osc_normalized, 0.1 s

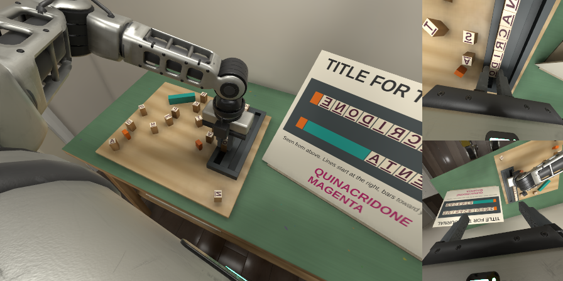R 402 28 463, 0 0 -100, 0 100 0, 110. L 394 173 50, 0 0 -100, 10 -100 0, 17. Base. Head 32 53. Camera 103 39 494, 51 31 -80, 52 -85 0

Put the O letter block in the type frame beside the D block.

[0.000, 0.000, 0.000, 0.000, 0.000, 0.000, -1.00, 0.000, 0.000, 0.000, 0.000, 0.000, 0.000, 0.49, 0.000, 0.000, 0.000, 0.000, 0.000]
